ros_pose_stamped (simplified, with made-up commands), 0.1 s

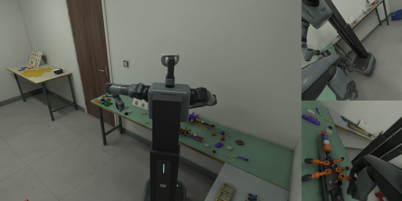R 293 -76 825, 0 -1 -100, -97 -23 0, 0, tips 17 33 107, 24 49 108, 6 45 63, -14 43 56. L 396 522 923, -2 -2 -100, 59 81 -2, 13, tips 17 -26 108, 26 -67 109, 6 -44 74, -13 -40 67. Base. Camera -1152 -83 1889, 87 16 -46, 18 -98 0
right_pose: {position: {x: 0.2934, y: -0.0757, z: 0.8247}, orientation: {x: 0.784, y: -0.621, z: 0.001, w: 0.003}}
right_gripper: {position: 0.0000}
right_thumb: {thumb_x: 0.0170, thumb_y: 0.0329, thumb_z: 0.1072}
right_index: {index_x: 0.0242, index_y: 0.0494, index_z: 0.1080}
right_middle: {middle_x: 0.0056, middle_y: 0.0449, middle_z: 0.0630}
right_ring: {ring_x: -0.0136, ring_y: 0.0431, ring_z: 0.0560}
left_pose: {position: {x: 0.3958, y: 0.5218, z: 0.9234}, orientation: {x: -0.309, y: -0.951, z: 0.011, w: 0.005}}
left_gripper: {position: 0.0133}
left_thumb: {thumb_x: 0.0171, thumb_y: -0.0256, thumb_z: 0.1077}
left_index: {index_x: 0.0258, index_y: -0.0672, index_z: 0.1087}
left_middle: {middle_x: 0.0056, middle_y: -0.0436, middle_z: 0.0745}
left_ring: {ring_x: -0.0131, ring_y: -0.0402, ring_z: 0.0668}
base: {forward: 0.0000, left: 0.0000, turn_left: 0.000}

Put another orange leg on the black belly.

right_pose: {position: {x: 0.2933, y: -0.0756, z: 0.8246}, orientation: {x: 0.805, y: -0.594, z: 0.002, w: 0.003}}
right_thumb: {thumb_x: 0.0194, thumb_y: 0.0407, thumb_z: 0.1037}
right_index: {index_x: 0.0232, index_y: 0.0418, index_z: 0.1027}
right_middle: {middle_x: 0.0056, middle_y: 0.0450, middle_z: 0.0630}
right_ring: {ring_x: -0.0133, ring_y: 0.0423, ring_z: 0.0563}
left_gripper: {position: 0.0138}
left_thumb: {thumb_x: 0.0172, thumb_y: -0.0250, thumb_z: 0.1082}
left_index: {index_x: 0.0254, index_y: -0.0671, index_z: 0.1085}
left_middle: {middle_x: 0.0056, middle_y: -0.0437, middle_z: 0.0739}
left_ring: {ring_x: -0.0131, ring_y: -0.0402, ring_z: 0.0669}
